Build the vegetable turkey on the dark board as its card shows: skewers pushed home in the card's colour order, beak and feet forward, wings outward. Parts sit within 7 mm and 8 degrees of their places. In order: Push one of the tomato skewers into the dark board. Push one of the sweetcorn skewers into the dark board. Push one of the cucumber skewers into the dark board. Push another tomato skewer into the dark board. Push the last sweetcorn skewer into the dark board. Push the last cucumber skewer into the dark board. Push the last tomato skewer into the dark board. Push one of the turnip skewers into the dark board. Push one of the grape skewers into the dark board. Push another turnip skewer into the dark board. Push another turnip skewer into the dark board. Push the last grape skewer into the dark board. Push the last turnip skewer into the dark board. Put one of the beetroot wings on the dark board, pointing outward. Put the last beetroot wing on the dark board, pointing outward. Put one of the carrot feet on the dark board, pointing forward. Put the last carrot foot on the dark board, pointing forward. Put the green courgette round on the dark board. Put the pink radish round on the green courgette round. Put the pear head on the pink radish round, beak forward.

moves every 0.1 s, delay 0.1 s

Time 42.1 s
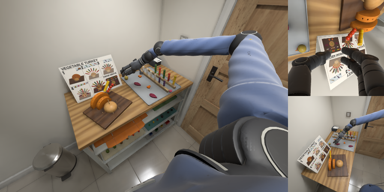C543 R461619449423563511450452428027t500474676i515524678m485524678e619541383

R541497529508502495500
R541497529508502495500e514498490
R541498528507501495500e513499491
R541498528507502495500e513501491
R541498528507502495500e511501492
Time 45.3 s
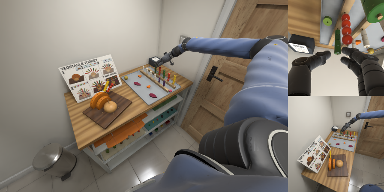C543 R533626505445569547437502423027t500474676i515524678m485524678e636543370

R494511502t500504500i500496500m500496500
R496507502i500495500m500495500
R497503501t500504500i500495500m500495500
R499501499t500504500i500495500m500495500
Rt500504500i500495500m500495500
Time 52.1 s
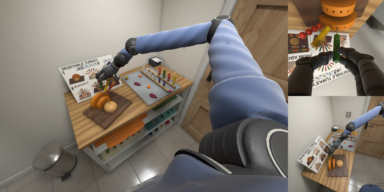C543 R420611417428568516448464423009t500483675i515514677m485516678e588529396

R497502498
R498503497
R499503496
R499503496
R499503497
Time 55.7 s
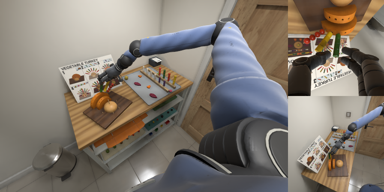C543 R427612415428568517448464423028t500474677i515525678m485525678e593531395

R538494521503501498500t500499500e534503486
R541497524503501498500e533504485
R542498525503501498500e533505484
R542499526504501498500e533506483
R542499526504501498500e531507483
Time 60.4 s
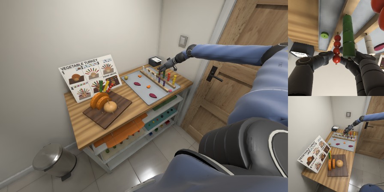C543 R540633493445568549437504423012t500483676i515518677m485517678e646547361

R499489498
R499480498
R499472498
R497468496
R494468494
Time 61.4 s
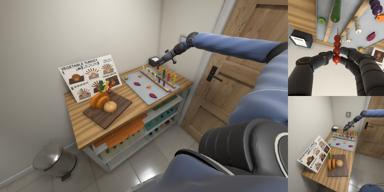C543 R531613486447569549440510421012t500483676i515518677m485517678e647544360

R459497466503494493500e490493510
R460499465503495494500e488493511
R460498465503494494500e485490513
R460498466503494493500
R459498465503494493500
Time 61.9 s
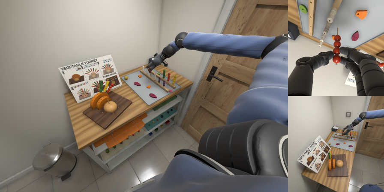C543 R509613467451572548450522416012t500483676i515518677m485517678e642539365

R459499465503494493500
R459498465504494493500e476486518
R459497465504494493500e471484520
R460497465503494493500e467484521
R460499465503495493500e465483521
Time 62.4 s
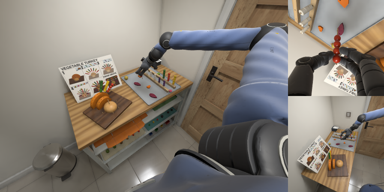C543 R487613449456575549464535414012t500483676i515518677m485517678e628531376

R460499466503495493500e462483521
R459498466503494493500e457482521
R459498465503494493500e453481520
R460498465503494493500e449479518
R460499464503494493500e445480517
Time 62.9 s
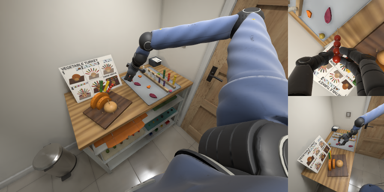C543 R465613430460577549478544413012t500483676i515518677m485517678e604520388

R460498465504495493500e442480515
R459498465504495493500e438482513
R459498465503495493500e436482509
R459498466503495493500e434480505
R459498465504494493500e433482502
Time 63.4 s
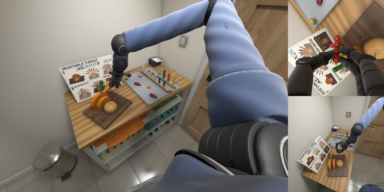C543 R443613411466579551493552415012t500483676i515518677m485517678e570508396

R460498465504494493500e433484498
R460498465504495493500e432485494
R460498465504495493500e432486490
R460499465503495493500e434489487
R460499466503494493500e436492484
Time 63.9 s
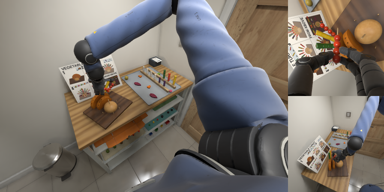C543 R421613393471579553510558419012t500483676i515518677m485517678e530497393

R460500466504494493500e438494482
R461502466504495493500e438497479
R462509466504495493500e440503479
R464514469504494494500e443509479
R467521472504494494500e447514480
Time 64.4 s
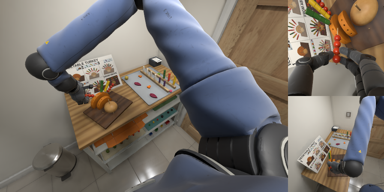C543 R400616375476580556526561425012t500483676i515518677m485517678e495494382

R472525475503495494500e452516480
R480524483503496495500e462507479
R488518492502497497500e474496480
R496511498e487493487
R502505502e497494495
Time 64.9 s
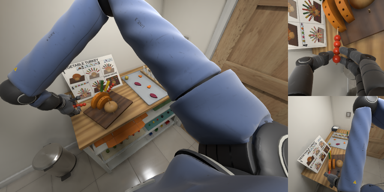C543 R387628365479579558539561431012t500483676i515518677m485517678e471496369

R503502502500499500500e501498500
R501499501
hold
hold
hold
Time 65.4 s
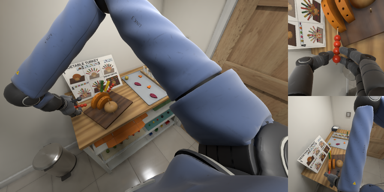C543 R387630366479579558539561431012t500483676i515518677m485517678e470494367

R499500500499501500500
R499502502
R499503502
R499503501
R500502501t500521491m500481492
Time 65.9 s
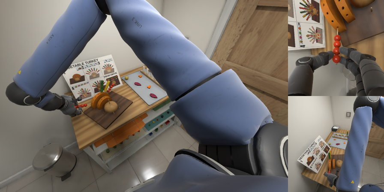C543 R386632367479579557539560430012t500483676i515518677m485517678e470495368

R500502502
R500502502
R500503502
R501502502
R503501502
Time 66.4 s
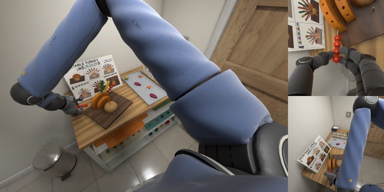C543 R387634369479579557539561431012t500483676i515518677m485517678e470497370

R503500502
R503500502
R503501502
R502501502
R502501502
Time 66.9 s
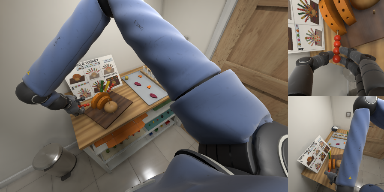C543 R388635371479579557539561430012t500483676i515518677m485517678e472498371

R502501502
R502501502
R502501502
R502502502
R502502502
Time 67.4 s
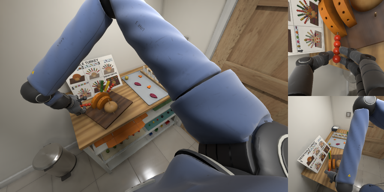C543 R390636373479579557539561431012t500483676i515518677m485517678e473499372

R502501502
R500499498
hold
hold
hold
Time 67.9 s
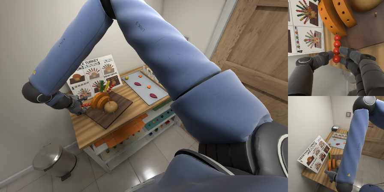C543 R390637373479579557539561431012t500483676i515518677m485517678e474499373

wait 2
Rt500513495i500489496m500489496
Rt500502499i500498499m500498499
Rt500499500i500501500m500501500
Rt500498500i500502500m500502500
Rt500497500i500503500m500503500
Rt500494500i500506500m500506500
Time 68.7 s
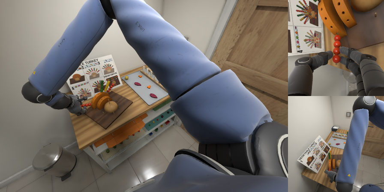C543 R390637373479579557539561431016t500480676i515520678m485519678e474499373

R500498499t500494500i500506500m500506500
Ri500503500m500504500
Ri500501500
hold
R499498497
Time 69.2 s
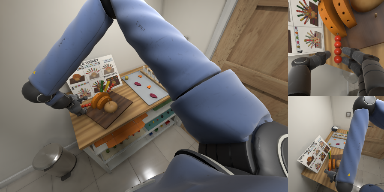C543 R390636373479579557539561431029t500474676i515525678m485526678e474499373

R498495494
R498490490
R497484484
R499480482500500501500t500501500m500499500
R505481485499501501500t500504499i500497499m500496499
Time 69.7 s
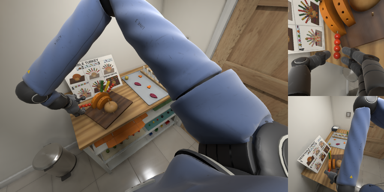C543 R389633369479579557539561431029t500474676i515525678m485526678e473496371

R515485494498501501500t500501500i500500501m500499500
R527490505496500503500t500499500e537492519
R537494514495500504500t500498501i500501501
R544497520494500504500
R546498522494501504500e572505535
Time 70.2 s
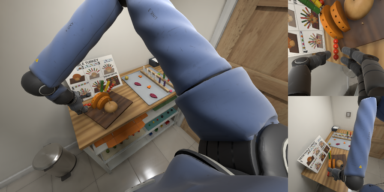C543 R400626369476581554535559427028t500474676i515525679m485524678e487491377

R546498522494501504500e575506530
R544498520494500504500e574500521
R541498519494500504500e574502517
R540497519494501504500e577510516
R540498519495501504500e580517515
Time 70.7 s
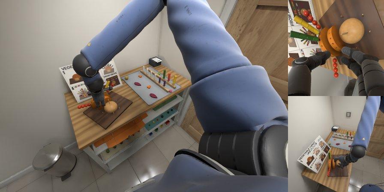C543 R425625381469584544530553421028t500474677i515525679m485524678e526491390

R541499519495500504500e581519510
R540499519495500504500e581521505
R540498519495501504500e582523500
R540497519494501504500e581525494
R540498519494500504500e580525489
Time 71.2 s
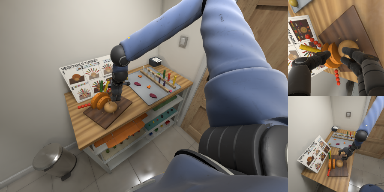C543 R447625392463585537525547415028t500474677i515525679m485524678e569500393

R540498519495500504500
R540498519495501504500
R541499520495501504500
R543498521495500505500e568532472
R545498522494500505500e565530468
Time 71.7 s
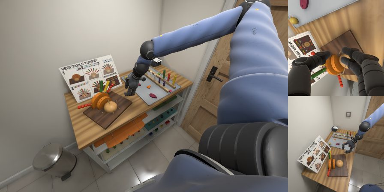C543 R469625403456585528521540411028t500474677i515525679m485524678e609515384

R546498522494501504500
R545498522494501504500
R545498521494500505500e548545467
R546498522494500505500
R547499523494501504500
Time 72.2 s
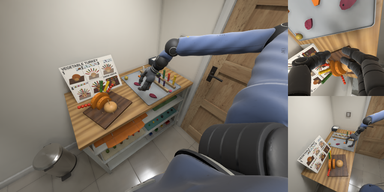C543 R495624416448584518517531407028t500474677i515525679m485524678e640534366

R546498522495501504500
R545498522495501504500
R545498522494501504500
R545498523494501504500
R546498523494501504500
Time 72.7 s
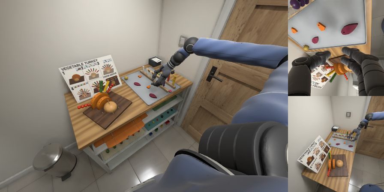C543 R521624429441580510513521403028t500474677i515525679m485524678e655547351

R546498522494501504500
R546498522494500504500
R545498522495500504500
R545498522495501504500
R546498522494501504500
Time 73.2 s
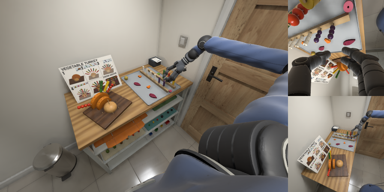C543 R547623442434575501511511401028t500474677i515525679m485524678e660551345

R545498522494501504500
R540499520495500504500
R535500517496500503500
R524500512497501501500
R512500507498500500500
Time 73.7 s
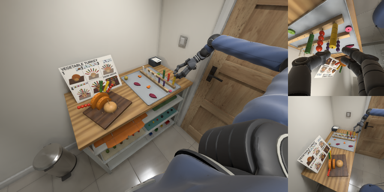C543 R571623454427568494510502400028t500474677i515525679m485524678e657550348

R504499502
hold
hold
R499498499500500500500
hold
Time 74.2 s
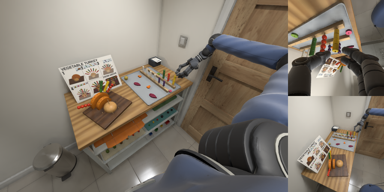C543 R574624456427568493510500400028t500474677i515525679m485524678e656549350

R499500499
R498502499
R496506500500500501500
R494511500499500502500
R493513500499500502500
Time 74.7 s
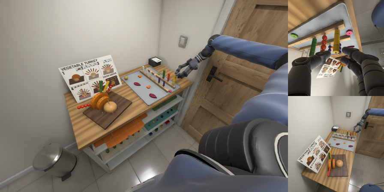C543 R573626457427568493510500400028t500474677i515525679m485524678e655549351

R493512500e495497506
R494510499500500501500t500506500i500494500m500495500
R495505498
R497503498t500506500i500494500m500495500
R499500498t500506500i500494500m500495500
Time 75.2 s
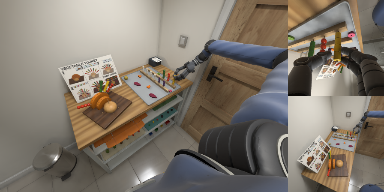C543 R570632457425566491510499401020t500478677i515521679m485521678e653548353

Rt500505500i500494500m500495500
Rt500503499i500497499m500498499
Rt500511495i500491496m500492497
Rt500520490i500484493m500485494
Rt500524488i500481492m500482492
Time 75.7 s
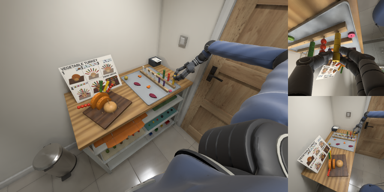C543 R570632457425566492510499401013t500482677i515517679m485518678e653549353

hold
Rm500482492
R499497499
R499495499
R500492498
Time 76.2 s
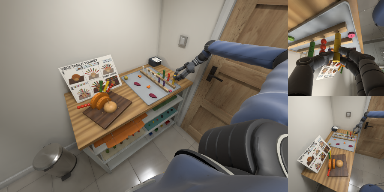C543 R570632457425566492510499401011t500483676i515516678m485517678e653548353

R500486498
R500477499
R499470499
R499466498
R495465496500500500500
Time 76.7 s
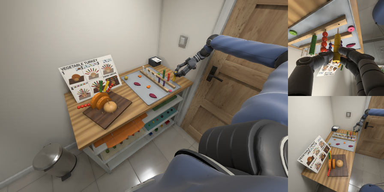C543 R570622457425566492510499400010t500483676i515515678m485517677e654548352

R487465493501500499500
R478465489502500499500
R470466485503501498500
R464469481504501497500
R460474480504501497500
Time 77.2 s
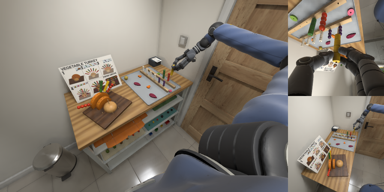C543 R559603452427568496508503400010t500483676i515515678m485517677e657548349

R457482479504501498500
R454489477505501498500
R454494476505501498500
R453497476504501498500
R452498476504501498500
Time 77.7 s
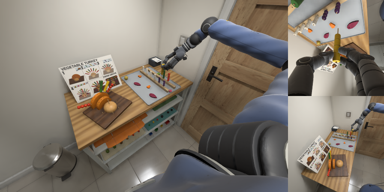C543 R535597441431573504506511401010t500483676i515515678m485517677e658548347

R452498476505501498500e493492507
R452498476505501498500e493489509
R452497475504501498500e489487513
R453498476504501498500
R453498476505501498500
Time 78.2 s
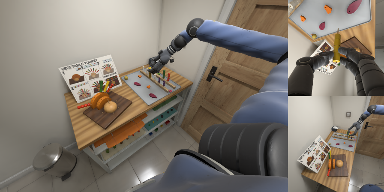C543 R508597428436576512505519402010t500483676i515515678m485517677e653542353

R452499475505501497500
R452498476504501497500
R452499476504501498500e471479524
R453498475505501498500e468478524
R453497475505501498500e464477525
